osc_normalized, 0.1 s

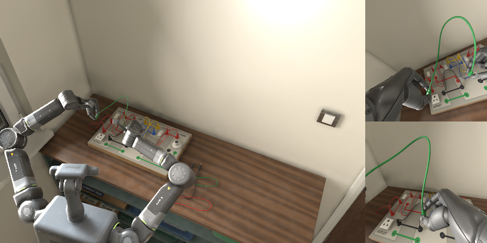R 599 30 1045, 20 59 -78, 97 -23 8, 1, tips 15 35 124, 18 57 126, 6 45 62, -10 43 56, -22 42 51. L 587 186 1112, -1 -16 -99, -100 0 1, 2, tips 13 -34 124, 17 -57 125, 7 -45 63, -10 -43 56, -22 -41 51. Base. Camera -422 -568 2364, 65 19 -74, 30 -95 2

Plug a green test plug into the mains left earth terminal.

[-0.027, 0.032, -0.068, 0.000, 0.012, 0.008, 1.00, 0.000, 0.000, 0.000, 0.000, 0.000, 0.000, 0.000, 0.000, 0.007, 0.001, -0.001, 0.009, 0.000, 0.000, 0.000, -0.040, 0.048, -0.033, -0.076, -0.014, 0.098, 1.00, 0.000, 0.000, 0.000, -0.001, -0.006, 0.000, 0.000, 0.000, 0.000, 0.000, 0.000, 0.000, 0.000, 0.000, 0.000, 0.000, 0.000, 0.000]
